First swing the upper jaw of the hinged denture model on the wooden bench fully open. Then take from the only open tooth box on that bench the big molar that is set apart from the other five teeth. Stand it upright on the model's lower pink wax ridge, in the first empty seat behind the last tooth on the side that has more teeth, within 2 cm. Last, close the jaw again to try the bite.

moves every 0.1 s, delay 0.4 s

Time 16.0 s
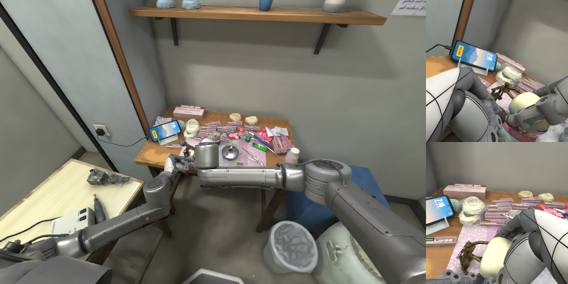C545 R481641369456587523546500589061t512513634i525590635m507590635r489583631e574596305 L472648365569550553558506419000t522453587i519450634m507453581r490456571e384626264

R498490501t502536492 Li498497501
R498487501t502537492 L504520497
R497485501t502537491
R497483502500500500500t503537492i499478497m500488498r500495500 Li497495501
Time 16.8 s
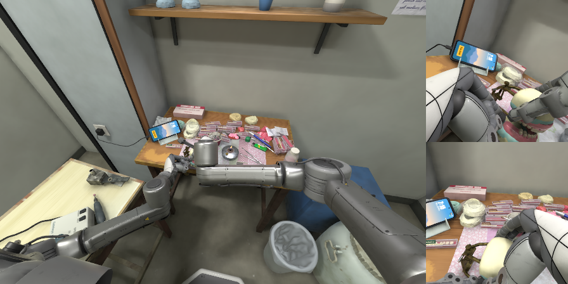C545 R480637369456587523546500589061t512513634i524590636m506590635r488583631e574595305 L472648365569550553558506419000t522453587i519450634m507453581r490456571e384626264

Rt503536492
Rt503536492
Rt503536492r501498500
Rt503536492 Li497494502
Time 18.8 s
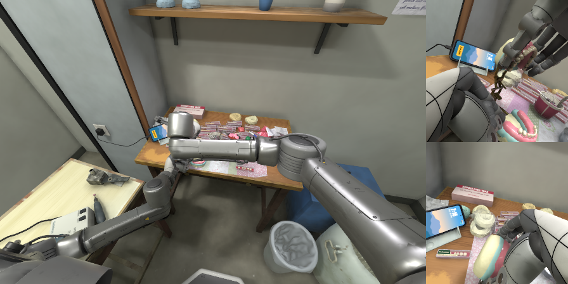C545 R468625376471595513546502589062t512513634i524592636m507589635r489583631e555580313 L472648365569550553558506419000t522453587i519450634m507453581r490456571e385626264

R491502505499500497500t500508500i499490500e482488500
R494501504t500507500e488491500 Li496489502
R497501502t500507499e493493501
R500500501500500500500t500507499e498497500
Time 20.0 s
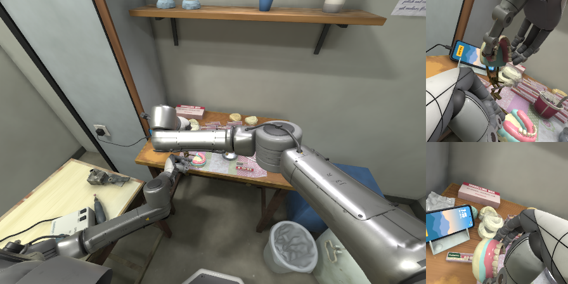C545 R459626381480597510546501589061t512513634i525591635m506589636r489583631e538571314 L472648365569550553558506419000t522453587i519449634m507453581r490456571e385626264

R499500501t500499500i500501500m500501500r500502500e497488503 L502518499
R502492500499500499500t500499500e501481504 L502515499
R506482499t499496500i500503500m500503500r500504500e506476506 L502512499
R510472498500500500500t499493500i500506500m500506500r500509500e514474507 L502510499
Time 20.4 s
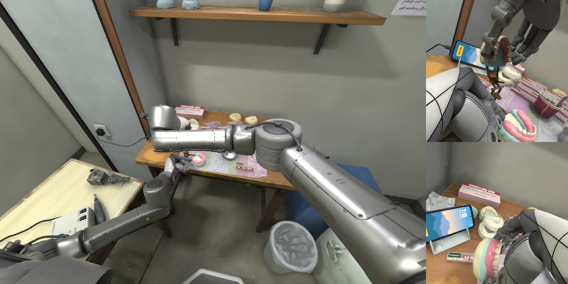C545 R459626381480597510546501589063t512512634i525593635m506591636r489583631e537570315 L472648365569550553558506419000t522453587i519449634m507453581r490456571e385626264

R513467496t498491500i500509500m500509500r500515500e516478507 L502507499
R514469496t498490500i500510500m500509499r500516500e517482505 Li496489502
R513476496i500505500
R508487498i500501500
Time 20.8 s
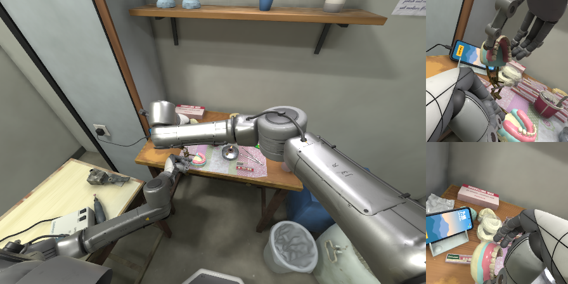C545 R460620380480598510546501589071t512508634i525596635m506594636r489588631e540560317 L473648364569551552558505419000t522452587i518448635m507453581r490456571e385626264

R503496499 Li496489502
Ri500499500
Rt500501500 Li496488502
hold
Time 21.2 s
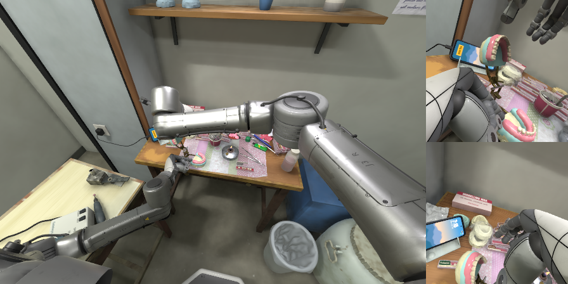C545 R465609379480597510546501589090t510498634i525605635m506603635r488604631e546554318 L472648364569551552558505419000t522452587i518447635m507453581r490456571e384626264

hold
R501501500
hold
R501501500
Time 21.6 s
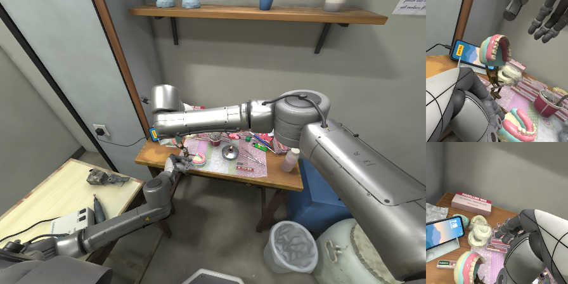C545 R465609379480598509546501589089t510498634i525604636m506603635r488604631e546554318 L473648363569551552558505419000t522452587i518447635m507453581r490456571e384626264

hold
hold
Li495488502
Rt500499500i499501500m500499500 Li495487502
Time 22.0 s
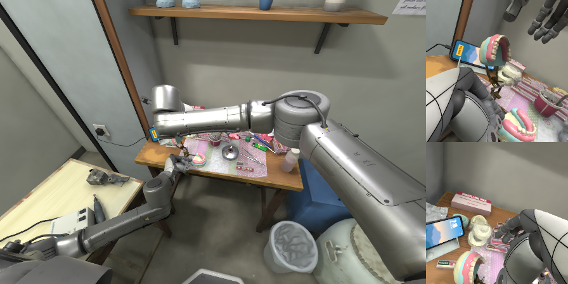C545 R465610379480598509546501589089t510499634i525604636m506603635r488604631e546554318 L473648363569551552558505419000t522452587i518447635m507453581r490456571e384626264

Rt499497500i497503500m499485497r500491500
Rt499494500i494506500m499461482r499466491
Rt499493499i493507499m500450458r500442462
Rt499495499m501464455r501454445
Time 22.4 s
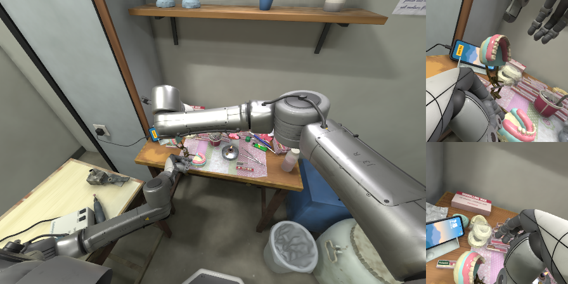C545 R465610379480598509546501589089t510499634i525604635m506603635r488604631e546554318 L473648363569551552558505419000t522452587i518447635m507453581r490456571e384626264

Rr502480454
hold
Rm501499494
Rr500500498
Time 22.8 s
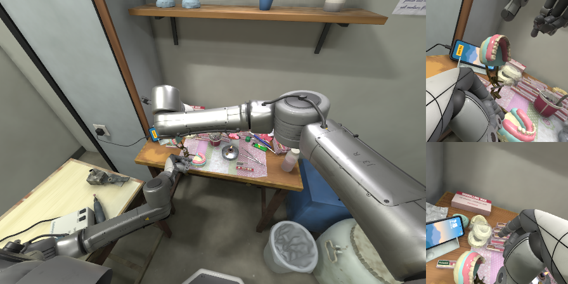C545 R465610379480598509546501589074t509491633i517612635m506550595r488546594e546554318 L473648363569551552558505419000t522452587i518446635m507453581r490456571e384626264

Rt500501500m500500497
R506500498500495499500t501507501i499496501
R515501495501488499500t501508501i499495501
R523502493501483499500
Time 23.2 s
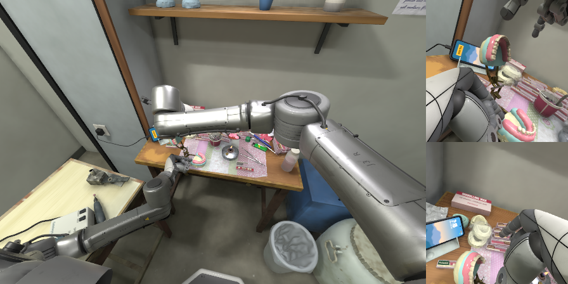C545 R465610379480598509546501589073t509490633i517612634m507547582r489544572e546554318 L473648363569551552558505419000t522452587i518446635m507453581r490456571e384626264

R526502492502481498500t501504500i500495500
R526502491502481498500t500504500i500495500e542494499
R525502491501480498500t500504500i500496500e542493497
R525501492501480498500t501504500i500496500 L500507500
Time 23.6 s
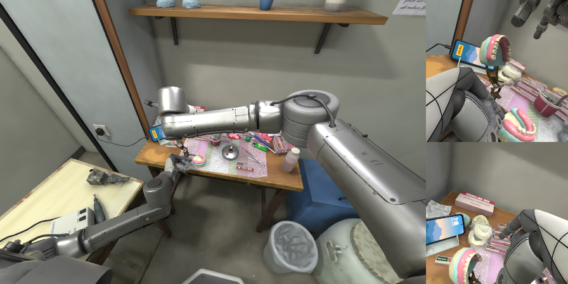C545 R469610377480598508536499593064t510497634i516607635m506547580r489544571e552554318 L473648363569551552558505419000t522452587i518446635m507453581r490456571e385626264

R526502492501481498500t501504500i500496500
R526502492501481498500t501504500i500496500 Li496488502
R526502492501480498500t501504499i500496500
R525502492501480498500t501504498i500496499
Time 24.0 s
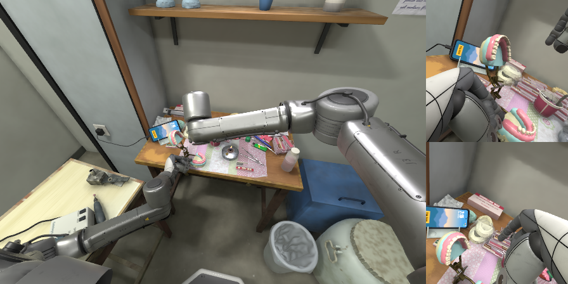C545 R479611374482598505508496600056t511502634i516602636m506547580r489544571e569552318 L473647363569551552558505419000t522452587i518446635m507453581r490456571e384626264

R525502491501480498500t501505496i500496498e533490489
R525502491501481498500t501505495i500495495
R525502492501481498500t501504495i500495495
R525503492501480498500t501504495i500495495
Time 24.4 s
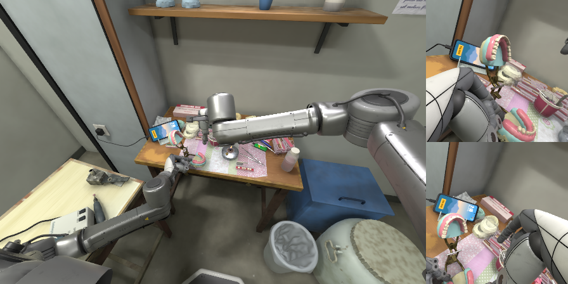C545 R489612370484599503480494598048t512507633i516596635m506547580r489544571e585551315 L472647363569551552558505419000t522452587i518446635m507453581r490456571e384626264

R525503492501480498500t501504495i500495495 Li496491501
R525504491501481498500t501504496i500496495 Li496492501
R525505492501481498500i500496496e514476491
R525507492501480498500t500502499i500496498 Li497493501
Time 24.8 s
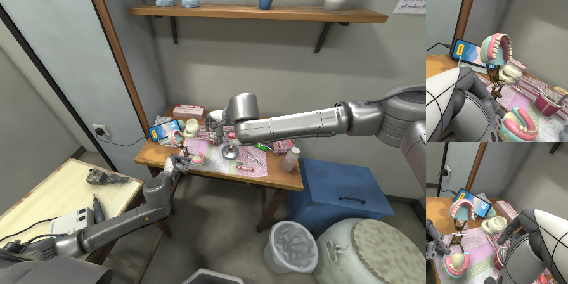C545 R501613366487599501450493586037t513515627i516588629m506547580r489544571e600546308 L472648363568552552558505419000t522452587i518444636m507453581r490456571e384626264

R525507492501480497500i500495499
R524510492501480497500t500502500 Li497493501
R523512493501481498500t501503500i501495500e488463500 Li497494501
R523515495502482498500t501504500i501495500e491479501
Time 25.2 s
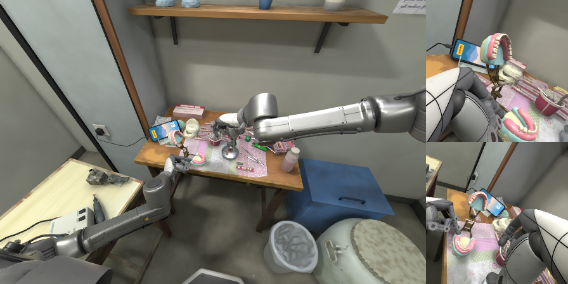C545 R510615363490599500430493571030t514518623i516583624m506547580r489544571e606541305 L472648363568552552558505419000t522452587i518444636m507453581r490456571e384626264

R521520495502483497500i501495500e502506500
R516524494501485497500i500495500e509527500 Li497495501
R512528495500487498500t501504500i500495500e509537501
R509528498500490499500t501505500i501495500 Li498496500
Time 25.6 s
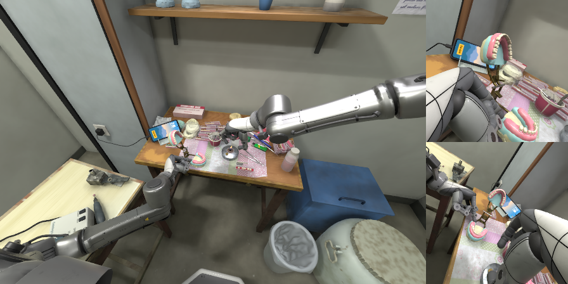C545 R521621360493600500411494546024t515522622i517576624m506547580r489544571e606526303 L472648363568552552558504419000t522452587i518444636m507453581r490456571e384626264

R507529499501492499500t501505500i501495500
R506527499501494499500t501505500i501495500 Li498498500
R504525499500495499500t501505500i500495500 Li498496500
R503522499t501505500i500495500
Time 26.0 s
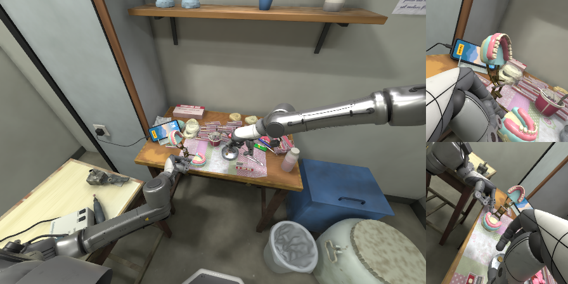C545 R526631358496600500405496530018t515525622i518571624m506547580r489544571e608534303 L472648363568552552558505419000t522452587i518444636m507453581r490456571e384626263

R502520499t501505500i500495500 L501504499
R501516499501499500500t501505500e496511502
R500513499t501505500
R500510499t501505500
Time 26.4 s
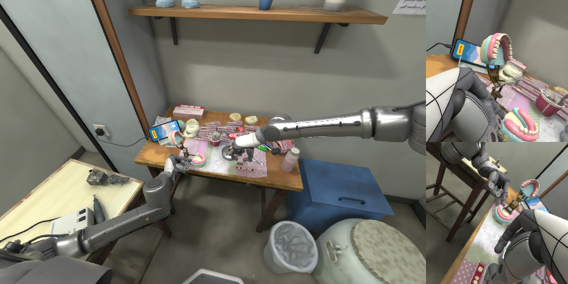C545 R529643358497600500402497521007t517532622i519564624m506547580r489544571e609549303 L472649363568552552558504419000t522452587i518446635m507453581r490456571e384626263

R501507499t500503499i500496498
R501504499t500505498i501493497m500500497r500500497
Rt500501500i500499500m500501500r500499500
Ri500502501r500500501
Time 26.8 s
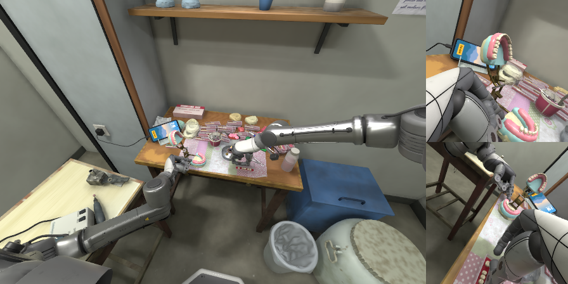C545 R529649358497600501402497520000t518538622i519562624m507546580r489544571e608552303 L472649363568552552558504419000t522452587i518446635m507453581r490456571e384626263

hold
Rm500500501
hold
hold
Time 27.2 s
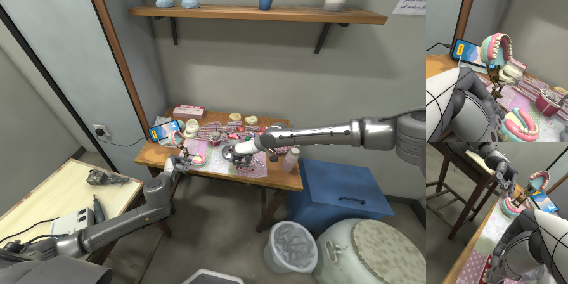C545 R529650358497600501402497520000t518541622i519559623m507547579r489543570e608554303 L472649363568552552558504419000t522452587i518446635m507453581r490456571e384626263

R500498499
hold
hold
hold
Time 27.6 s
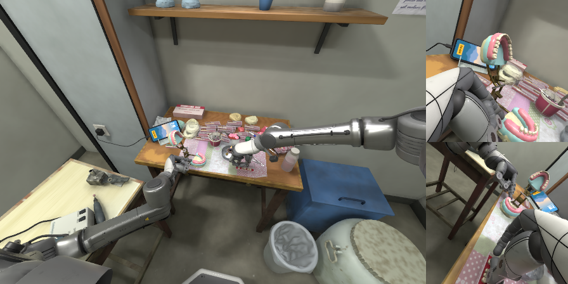C545 R529650358497600501402497520000t518541622i519560624m507547580r489544571e608554303 L472649363568552552558504419000t522452587i518446635m507453581r490456571e384626263

hold
hold
hold
R500503501
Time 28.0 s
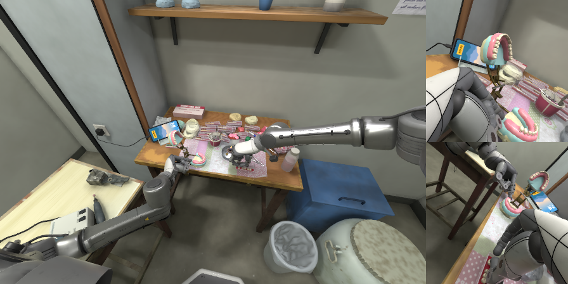C545 R529650358497600501402497520000t518541622i519560624m507547580r489544571e608553303 L472649363568552552558504419000t522452587i518446635m507453581r490456571e384626263

R501507502
R501509502
R500507500
R500506499
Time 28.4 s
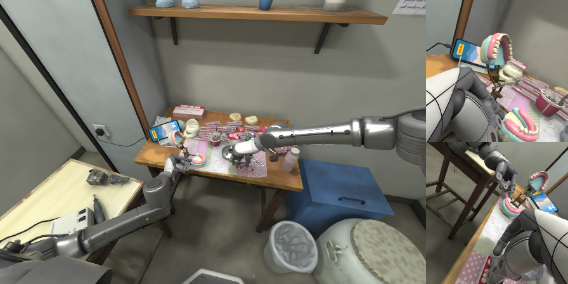C545 R529650358497600501402497520000t518541622i519560624m507547580r489544571e608553303 L472649363568552552558504419000t522452587i518446635m507453581r490456571e384626263

R500504499
R501504499i499501501 Li498495501
R501505499
hold
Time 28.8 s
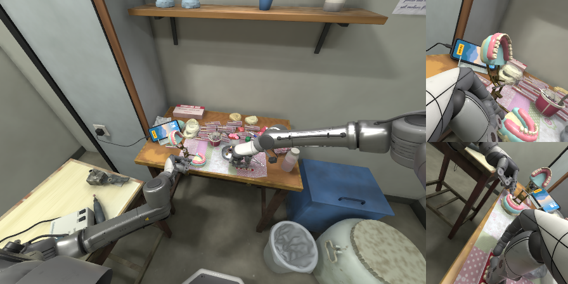C545 R529653359497600501402497520000t518541622i520560623m507547580r489544571e607557303 L472649363568552552558504419000t522452587i518446635m507453581r490456571e384626263

R501505499t500500501i499502502
hold
Ri499503502
hold
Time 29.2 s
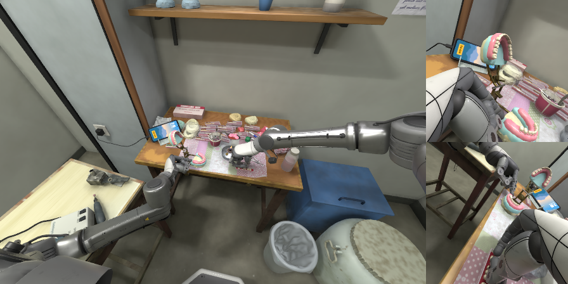C545 R529654359497600501402496520000t518541622i519559623m507547580r489544571e607557304 L472649364568552552558505419000t522452587i518445635m507453581r490456571e384626264

Ri499503502
R501506499
R501507499
Ri499504503
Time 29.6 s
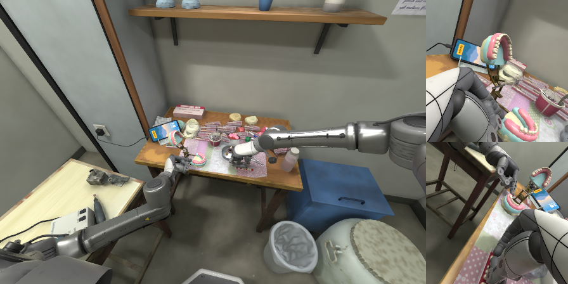C545 R529654359497600501402496520000t518541622i519559623m507547580r489544571e607558304 L472649364568552552558505419000t522452587i518445635m507453581r490456571e384626264

R501508498
hold
Ri499505503 Li498496500
Rt500499502
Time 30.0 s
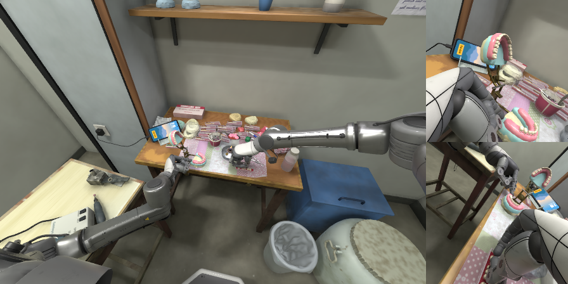C545 R529654360496600501402496520000t518541622i519559623m507547580r489544571e607558304 L472649364568552552558505419000t522452587i518445635m507453581r490456571e384626264

Ri498505504
hold
R501505498i498506504
R502502498
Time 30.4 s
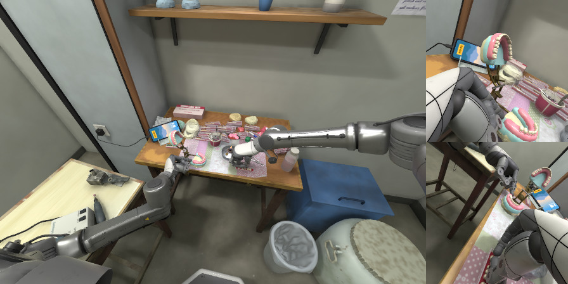C545 R529654360496600501402496520000t518541622i519560623m507547580r489544571e607558304 L472649364568552552558505419000t522452587i518446635m507453581r490456571e384626264

R501502499
hold
Rt500498500
Rt500497500i499505502
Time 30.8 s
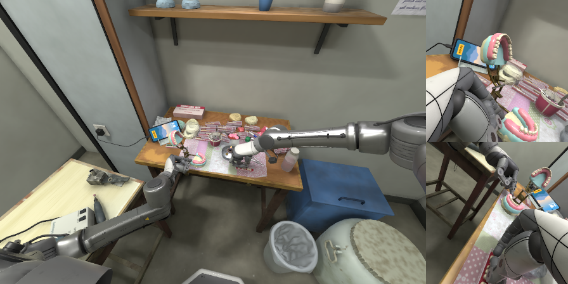C545 R529653359496600501402496520000t518542623i519560624m507547580r489544571e608558304 L472649364568552552558505419000t522452587i518446635m507453581r490456571e384626264

Rt500498500
Rt499497500i498508501
hold
Ri498507501
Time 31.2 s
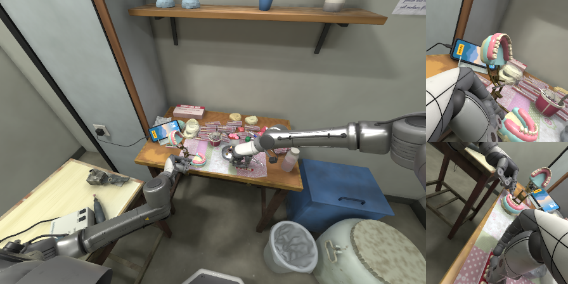C545 R529653359496600501402496520000t518541623i519561625m507547580r489544571e608557303 L472649364568552552558505419000t522452587i518446635m507453581r490456571e384626264

Rt500499499
Rt500500499
hold
Rt500503500i500499500
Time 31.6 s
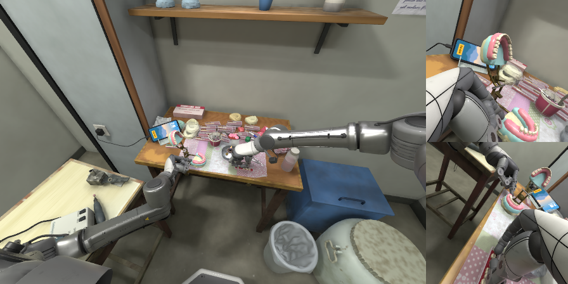C545 R529653359496600501402496520001t518538623i518564624m507547580r489544571e608557303 L472649364568552552558504419000t522452587i518446635m507453581r490456571e384626264

Rt500506499i501494498m500500498r500500498
Rt501509497i502490496m500500496r500500497
Rt500498501i500500501m500500501r500500501
Rt499495501r500500502
